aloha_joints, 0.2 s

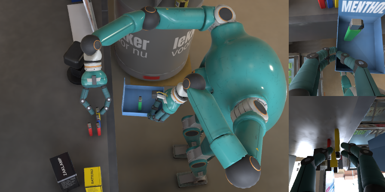R joints 112 23 -63 44 123 -71 -139, 583 154 63, -3 73 -68, -100 -5 0, 19, tips 0 -18 145, 12 18 147, -12 18 147. L joints 138 86 -87 137 -79 78 -17, 382 179 64, 47 -6 -88, -14 -99 -1, 0, tips 0 6 144, 12 -7 146, -12 -7 146. Torso joints 460. Camera 543 754 1163, -11 -51 -86, -99 10 7
[2.407, 1.507, -1.523, 2.396, -1.371, 1.370, -0.304, 0.00, 0.000, 0.006, 0.144, 0.012, -0.007, 0.146, -0.012, -0.007, 0.146, 1.950, 0.405, -1.093, 0.774, 2.138, -1.246, -2.423, 0.15, 0.000, -0.018, 0.145, 0.012, 0.018, 0.147, -0.012, 0.018, 0.147, 0.460]

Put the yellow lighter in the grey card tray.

[2.404, 1.503, -1.526, 2.407, -1.388, 1.367, -0.292, 0.00, 0.000, -0.017, 0.129, 0.012, 0.012, 0.136, -0.012, 0.014, 0.135, 1.945, 0.411, -1.131, 0.783, 2.173, -1.224, -2.436, 0.08, 0.000, -0.013, 0.145, 0.012, 0.013, 0.147, -0.012, 0.013, 0.147, 0.461]
